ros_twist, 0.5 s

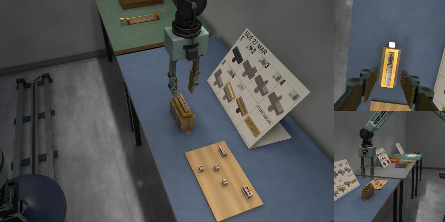R 878 -89 180, 1 0 -100, 100 0 1, 56. Camera 586 -728 818, 23 64 -74, 94 -33 0

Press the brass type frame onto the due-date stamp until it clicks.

twist: {linear: {x: 0.001, y: 0.000, z: 0.007}, angular: {x: 0.00, y: 0.00, z: 0.00}}
gripper: {position: 0.056}
